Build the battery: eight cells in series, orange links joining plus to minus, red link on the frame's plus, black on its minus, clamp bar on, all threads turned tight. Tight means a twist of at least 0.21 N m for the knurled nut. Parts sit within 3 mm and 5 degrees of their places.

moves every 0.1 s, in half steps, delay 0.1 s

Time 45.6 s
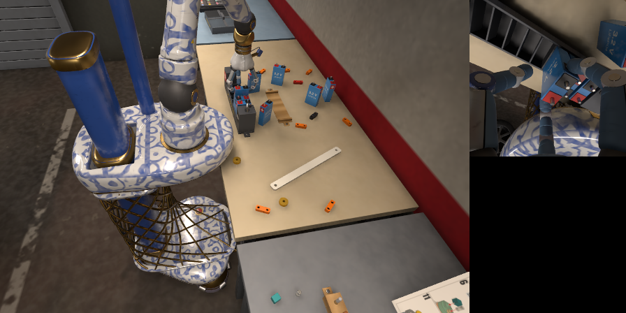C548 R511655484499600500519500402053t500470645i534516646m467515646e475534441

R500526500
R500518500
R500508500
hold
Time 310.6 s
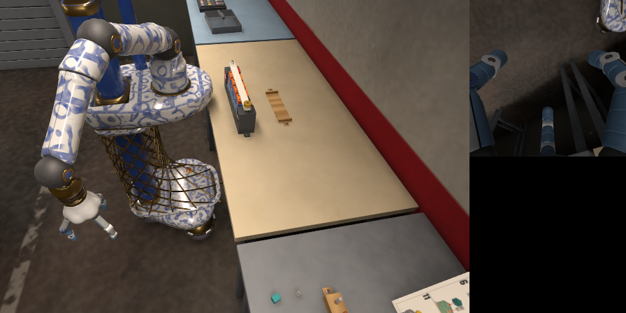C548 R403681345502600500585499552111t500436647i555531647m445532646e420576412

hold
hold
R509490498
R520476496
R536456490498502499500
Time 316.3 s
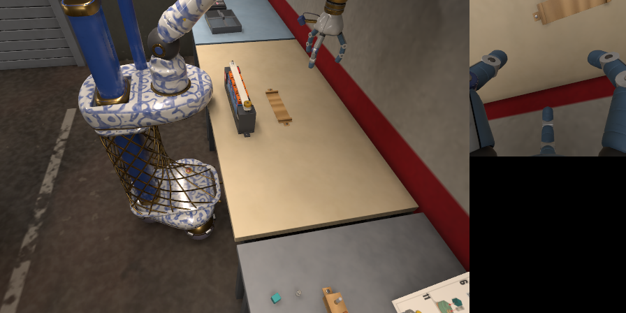C548 R577615475497600499558503582111t500436647i555531647m445532646e497551477

R479502619500472508500
R473502617500472508500
R469502618500472508500
R462502614500472506500
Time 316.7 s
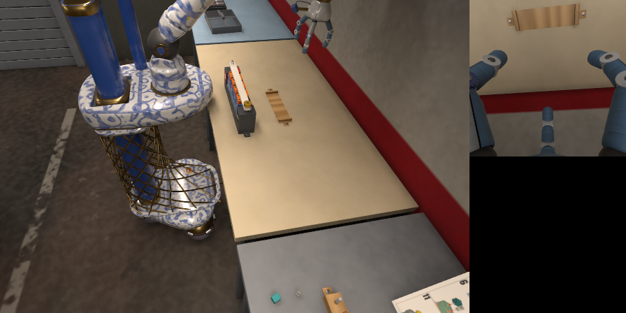C548 R572615502491600497539506592111t500436647i555531647m445532646e498551488

R456502612500472506500
R448502610500470508500
R445504607498470508500
R439502607498470508500
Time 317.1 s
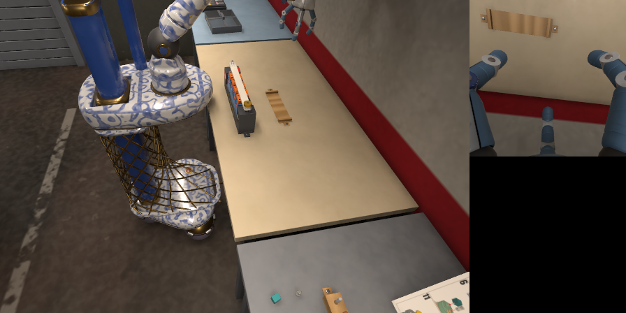C548 R563616526487599494517509598111t500436647i555531647m445532646e497551497

R433502599498472508500
R427502595498470508500
R424502592496470507500
R419502588496470507500
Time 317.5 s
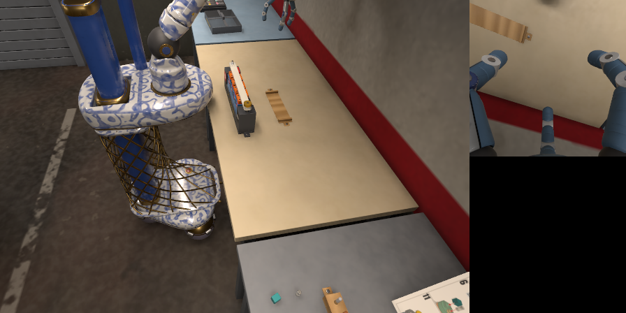C548 R548616549484598488493511599111t500436647i555531647m445532646e493551508

R411502586496470507500
R407502579496470507500
R403502573496470505500
R398502568496468505500
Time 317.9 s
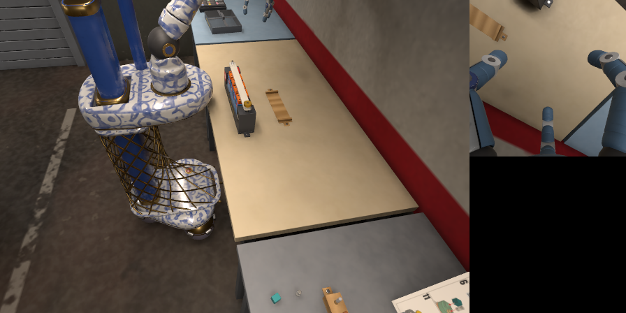C548 R529617568483596480470515594111t500436647i555531647m445532646e489551517

R396502563494468507500
R393504558492468506500
R391504551494468505500
R387502543494468505500
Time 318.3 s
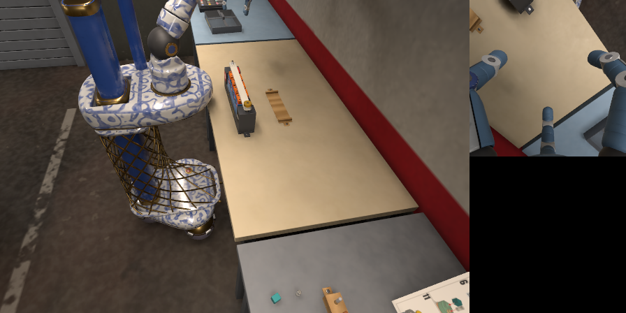C548 R506618582486595471447517583111t500436647i555531647m445532646e482551526

R383500536493468504500
R383502529493468504500
R380504522492468506500
R381504514493468504500
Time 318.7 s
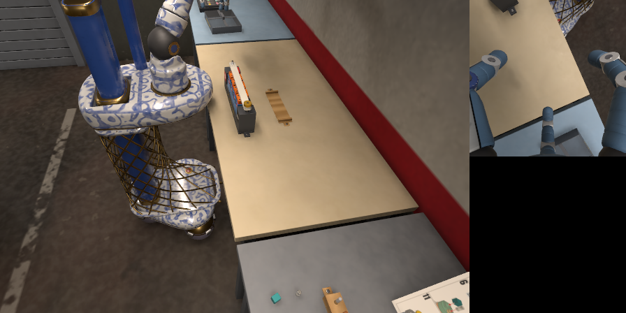C548 R480618590492592463428520566111t500436647i555531647m445532646e473551534

R379502507491466503500
R381502500491466502500
R389504496493468502500
R405502490493474502500
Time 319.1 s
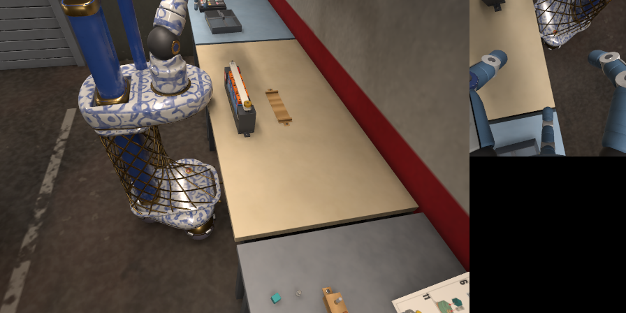C548 R454619592501590456413522544111t500436647i555531647m445532646e463552540

R426500488494480500500
R450500491496486501500
R471500493498492501500
R487500496499496502500
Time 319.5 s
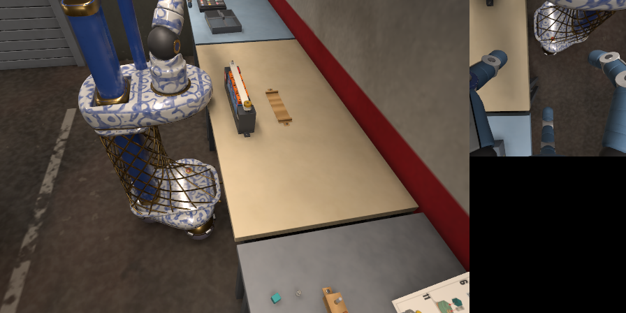C548 R438619590508587452407524528111t500436647i555531647m445532646e455553543

hold
hold
hold
hold
